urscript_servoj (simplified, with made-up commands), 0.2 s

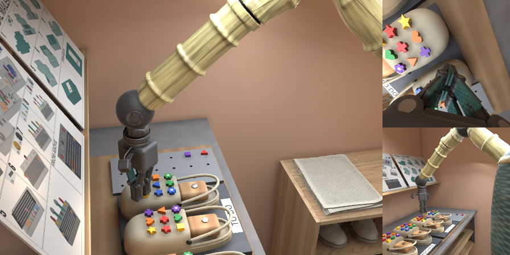R joints 136 4 5 90 -9 -47 -50, 829 -221 120, 0 0 -100, 84 -55 0, 0. Torso joints 605. Camera 657 692 870, 4 -85 -52, -100 -5 0
servoj([2.3790, 0.0772, 0.0854, 1.5685, -0.1621, -0.8189, -0.8721])
rq_move(255)
set_torso([0.605])

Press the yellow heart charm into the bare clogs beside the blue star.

servoj([2.4035, 0.0966, 0.0631, 1.5832, -0.1538, -0.8264, -0.8531])
rq_move(205)
